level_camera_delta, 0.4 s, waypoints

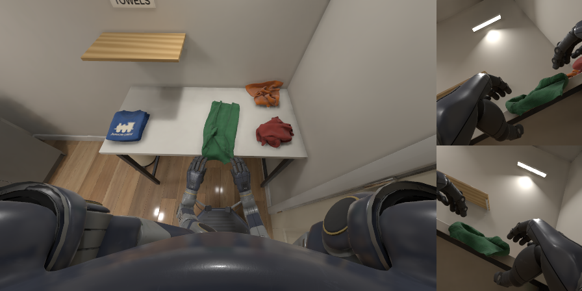R 73 699 283, -30 33 89, -4 -94 34, 69, tips 15 5 125, 21 88 125, 4 90 125, -13 90 121, -27 89 109. L -70 699 289, 31 34 89, -5 94 -34, 65, tips 15 -9 124, 21 -88 125, 4 -90 125, -13 -90 122, -27 -91 108. Base. Head 0 60. Camera 696, 0 87 50, 100 0 0

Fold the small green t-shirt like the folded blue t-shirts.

R497496547500504499501t500499500i500502500m500500500r500500500l499503499 L501496546500495501504t500504500i500499500m500501500r500500500l500500500 B500500500 E500499
